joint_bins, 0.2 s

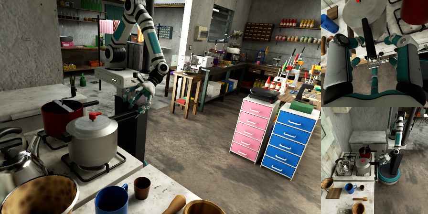R joints -85 29 117 -68 55 -61, 291 466 187, 76 0 -65, -61 -31 -73, 86, tips 0 -50 146, 47 -16 147, 30 41 147, -30 43 147, -47 -15 147. Torso joints 814. Camera 904 1140 552, -72 -59 -37, -66 75 9

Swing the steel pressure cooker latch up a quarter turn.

131 122 128 130 129 120 136 128 128 128 128 128 128 128 128 128 128 127 128 128 128 128 128
